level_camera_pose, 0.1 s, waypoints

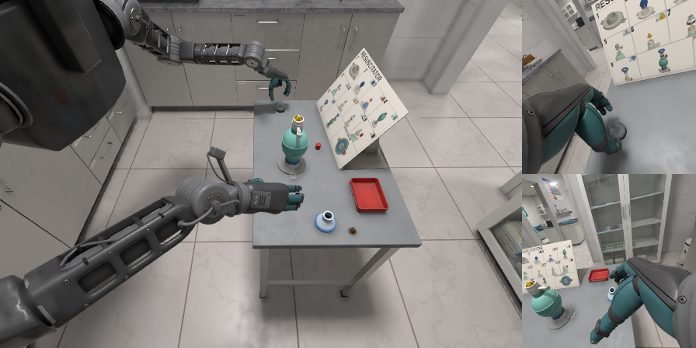R 35 497 359, 15 72 68, 98 0 -22, 96, tips 15 -13 123, 21 105 124, 4 106 125, -12 107 121. L 84 656 972, 5 99 -9, -84 0 -54, 58, tips 15 -11 124, 24 -83 125, 6 -84 125, -10 -40 66. Base. Camera 748, 0 78 63, 100 0 0
R509624340515572568598500478096t500500500i500500500m500500500r500500500 L521664493505599491416500446058t500500500i500500500m500500500r500500500 B500500500

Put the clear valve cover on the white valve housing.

R509624340516572568597500477096i499501500 L521669502501600498412500452058
